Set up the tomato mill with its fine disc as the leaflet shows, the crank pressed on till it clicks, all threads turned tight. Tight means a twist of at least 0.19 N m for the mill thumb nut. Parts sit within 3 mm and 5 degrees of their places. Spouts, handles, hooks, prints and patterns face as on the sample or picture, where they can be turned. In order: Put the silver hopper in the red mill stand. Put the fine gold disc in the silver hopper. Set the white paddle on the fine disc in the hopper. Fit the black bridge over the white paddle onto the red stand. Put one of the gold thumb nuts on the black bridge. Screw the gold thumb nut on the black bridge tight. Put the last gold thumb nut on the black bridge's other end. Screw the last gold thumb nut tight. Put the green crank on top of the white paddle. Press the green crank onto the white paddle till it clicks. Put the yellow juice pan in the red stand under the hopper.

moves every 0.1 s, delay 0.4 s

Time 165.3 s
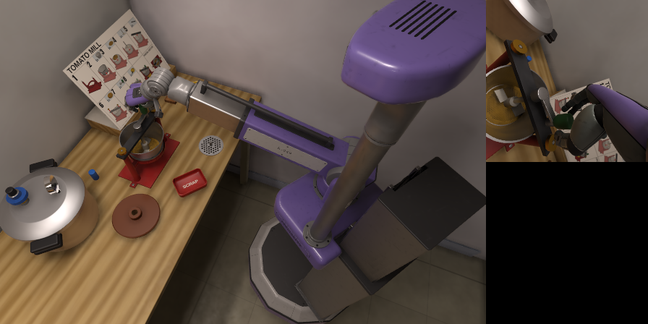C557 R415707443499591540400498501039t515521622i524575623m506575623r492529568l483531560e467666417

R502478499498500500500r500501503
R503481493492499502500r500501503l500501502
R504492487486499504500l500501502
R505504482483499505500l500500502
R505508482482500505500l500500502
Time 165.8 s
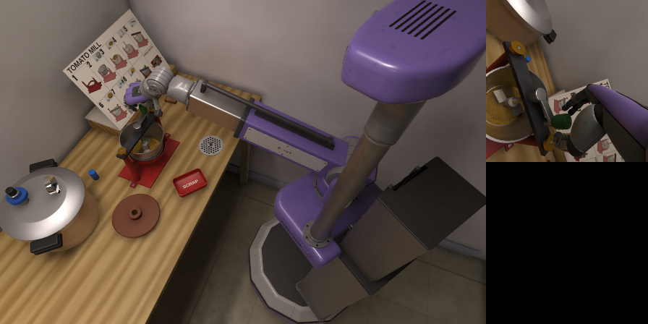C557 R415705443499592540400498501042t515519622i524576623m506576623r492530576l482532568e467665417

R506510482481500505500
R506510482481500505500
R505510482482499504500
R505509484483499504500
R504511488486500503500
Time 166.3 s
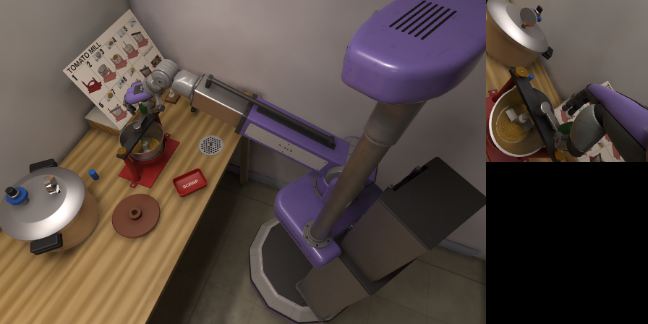C557 R416704435492598518400492501042t515519622i524576623m506576623r492531578l482532570e470662420

R504511492490500503500
R502510495
R502508498
R501506499
R501508500
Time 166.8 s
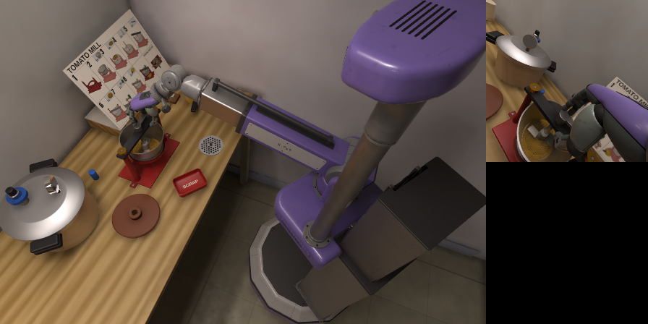C557 R417709426485599491401485504042t515519622i524576623m506576623r492531578l482532571e475669424

R500510500m501499501
R501511500
R501512500
R500513500m500498502
R500513500
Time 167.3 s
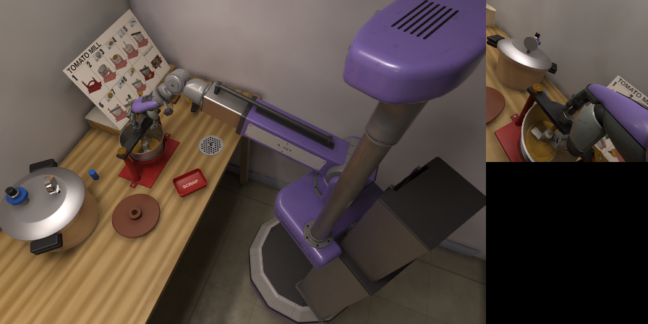C557 R417711425482598489402483504042t515519622i524576623m506577622r492531578l482532571e476672424

R500514500
Rm499497502
hold
R499514500
Rm499496503
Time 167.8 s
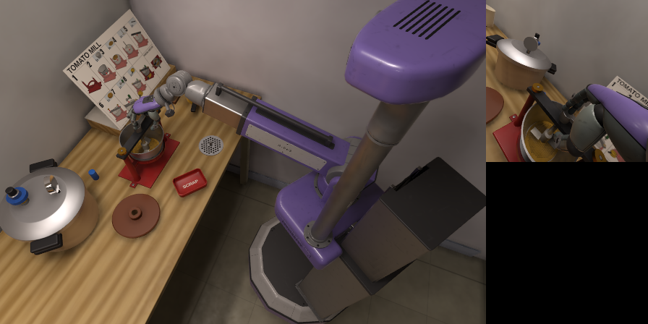C557 R418712425480598490402481504043t515519622i524576623m507578622r492531579l482532571e477674423

hold
R499510500m499496503
R499503500m499495503
R497494501500500494500
R495486501504502492500m500496501
R492484501510504491500
R489489501514506490500m500502498
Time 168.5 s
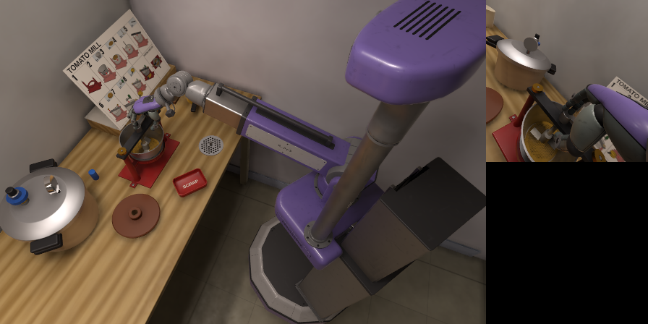C557 R418711425480597490402480504042t515519622i524576623m506577623r492531579l482532571e477674423

R488499501516506489500m500503498
R487505501516506488500
R490511501514505490500
R494518501509504494500
R498519501505502497500
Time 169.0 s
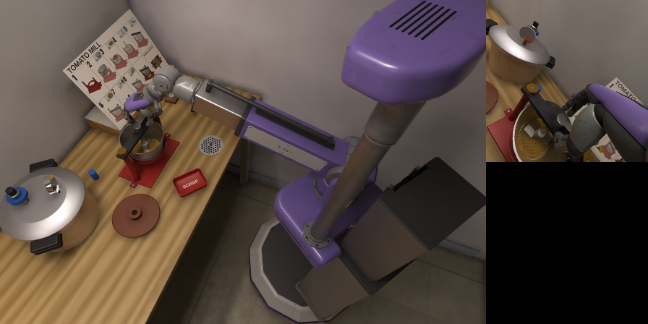C557 R415707426491600501401491507040t515519622i524576623m506573624r492531579l482532571e470666419

R500512500
hold
hold
R501499500
hold
